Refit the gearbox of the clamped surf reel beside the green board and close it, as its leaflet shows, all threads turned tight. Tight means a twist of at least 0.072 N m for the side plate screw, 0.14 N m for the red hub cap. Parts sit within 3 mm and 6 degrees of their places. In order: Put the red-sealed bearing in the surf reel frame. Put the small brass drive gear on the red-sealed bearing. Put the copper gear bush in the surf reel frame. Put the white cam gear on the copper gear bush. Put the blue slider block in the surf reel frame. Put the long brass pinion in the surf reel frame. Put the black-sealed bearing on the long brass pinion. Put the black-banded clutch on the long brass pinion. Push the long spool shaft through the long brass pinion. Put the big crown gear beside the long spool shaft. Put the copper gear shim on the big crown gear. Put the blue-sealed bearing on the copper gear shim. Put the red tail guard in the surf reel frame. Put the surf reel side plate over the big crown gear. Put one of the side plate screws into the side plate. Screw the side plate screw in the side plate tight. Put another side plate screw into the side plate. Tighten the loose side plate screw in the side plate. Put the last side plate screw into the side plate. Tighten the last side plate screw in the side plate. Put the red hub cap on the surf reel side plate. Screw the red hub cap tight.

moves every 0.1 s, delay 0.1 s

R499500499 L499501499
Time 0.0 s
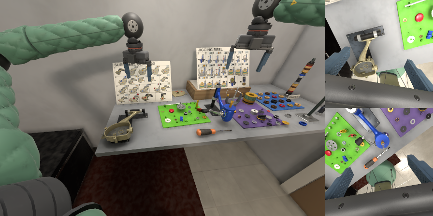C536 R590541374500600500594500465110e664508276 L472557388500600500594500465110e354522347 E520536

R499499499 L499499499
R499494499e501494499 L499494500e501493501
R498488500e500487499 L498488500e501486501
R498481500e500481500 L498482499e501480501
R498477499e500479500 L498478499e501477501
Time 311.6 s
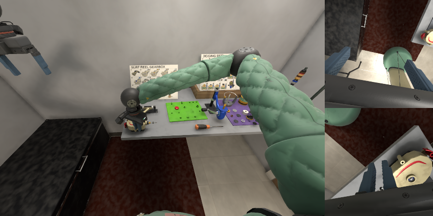C542 R469630346500600501408500538015e588546371 L368553360500600500600500506110e309535257 E496541

R538511460499455500500e522499494
R542514465500453500500e526501493
R546519471500451500500e530503491
R548523479499451500500e534504489
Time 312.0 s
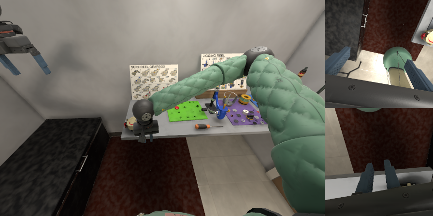C542 R485634330500600501403500474022e599545368 L368553360500600500600500506110e310535258 E496541

R549528487499452499500e539506488
R549530495500453500500e542503485
R547532501500456500500e540505483
R548533504500456500500e541504480
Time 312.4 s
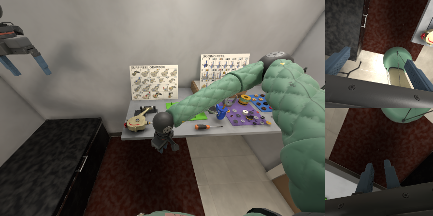C542 R505645325499600500441500419022e615548362 L368554360500600500600500506110e309535258 E496541

R547533505500457500500e538500480
R547533505500457500500e537500479
R547533505500458499500e544516474
R548534505500457499500
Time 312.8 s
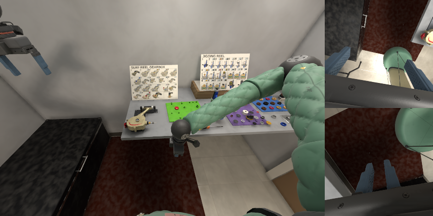C542 R524659326499600500499500400022e632549354 L368554360500600500600500506110e309535258 E496541

R548534505500457500500
R547532505500457500500
R546533505500458500500e536506470
R545532505500459500500e535507469
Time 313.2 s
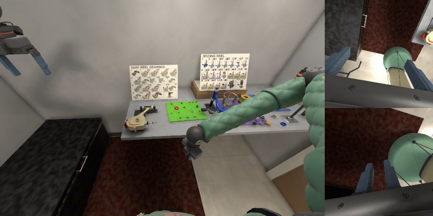C542 R543672328500600500556500417022e648553342 L368553360500600500600500506110e309535258 E496541

R547533504500459500500e538514463
R546532505500459499500e539520459 Le499502496
R545531504500459500500e541527451
R543531504500461500500e540529448
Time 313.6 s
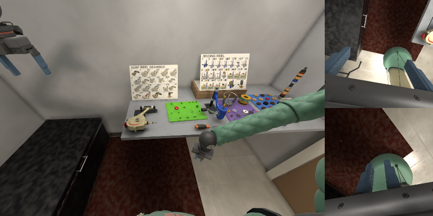C542 R562684329500600500593500462022e663558327 L368553360500600500600500506110e309535258 E496541

R534524503500469500500e531523456
R525518503500477499500e520516469
R513511503500487499500
R505505502
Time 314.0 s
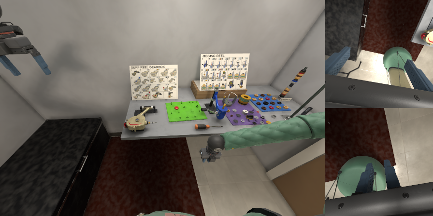C541 R574693330500600500600500502022e675568311 L368553360500600500600500506110e308535258 E496541

hold
R500501500
hold
hold
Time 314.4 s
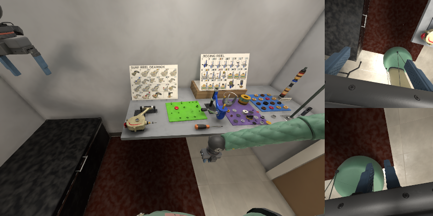C541 R575693330500600500600500504022e676569309 L368553360500600500600500506110e309535258 E496541

hold
R499502500
hold
hold
hold
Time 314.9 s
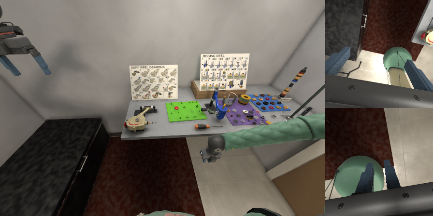C541 R574693330500600500600500504022e675569310 L368553360500600500600500506110e309535258 E496541

L500502501
R501504501e503502496 L500504501e499505496
R501508501e503506496 L501508501e499509497
R500512501e502510496 L501512502e500512497
R500514501e502513497 L500514502e499515496
R500518501e502516497 L500517501e499518496
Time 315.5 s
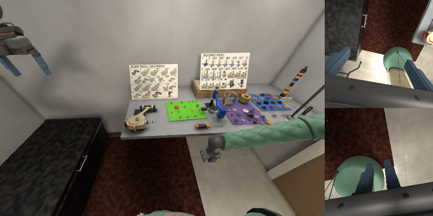C541 R575693330500600500600500504022e676569310 L368554360500600500600500506110e309535258 E496541

R500521501e502518497 L501520501e499520496
R500524501e501520498 L501524501e499522496
R500524501e501520499 L500525502e499522496
R500523501e501519498 L500523502e499522496
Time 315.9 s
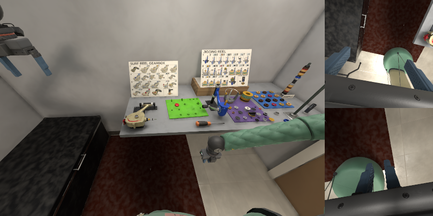C541 R575694330500600500600500504022e675570310 L368554360500600500600500506110e309536258 E496541

R500521500e502518497 L500520501e499520496
R501518500e502516497 L501518501e499517496
R501517501e502515497 L501517501e500517496
R500521501e502519497 L500520501e500522497
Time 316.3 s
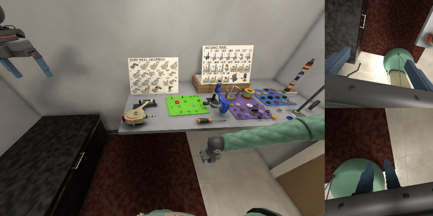C541 R574695330500600500600500504022e675570310 L368556360500600500600500506110e308536257 E496541

R500524501e502521497 L500523501e499523496
R500520501e502518497 L500520502e499519496
R500519501e502516497 L501518502e499518496
R500518500e502515497 L501518501e500519497
